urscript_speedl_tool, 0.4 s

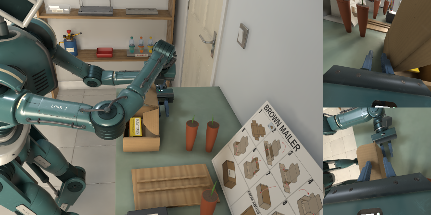R 3 543 970, -10 86 49, 99 7 9, 35. L 40 702 1006, 13 35 -93, -99 1 -14, 24. Base. Camera 1609, 3 55 83, 100 -5 0

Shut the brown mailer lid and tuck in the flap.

speedl(in_tool([-0.018, -0.055, 0.030, -0.08, 0.00, -0.07]), a=5) # right
rq_move(175) # right
speedl(in_tool([0.000, 0.000, 0.000, 0.00, 0.00, 0.00]), a=5) # left
rq_move(199) # left
set_base([0.000, 0.000, 0.000])
